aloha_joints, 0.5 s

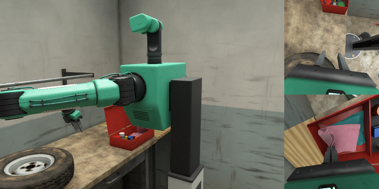R joints 67 76 -99 113 -120 70 -125, 451 -471 96, 5 -20 -98, 16 97 -19, 3. L joints 86 56 -97 124 -86 60 -31, 461 152 252, -3 -42 -91, -100 8 0, 41. Torso joints 833. Base. Camera -492 971 656, 53 -83 -17, -84 -54 -2
[1.495, 0.985, -1.692, 2.157, -1.494, 1.054, -0.537, 0.37, 1.176, 1.330, -1.720, 1.971, -2.089, 1.222, -2.187, 0.02, 0.833, 0.000, 0.000, 0.000]

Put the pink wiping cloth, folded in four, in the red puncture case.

[1.495, 0.985, -1.692, 2.158, -1.494, 1.053, -0.537, 0.37, 1.136, 1.204, -1.720, 1.928, -2.111, 1.273, -2.015, 0.00, 0.833, 0.000, 0.000, 0.000]
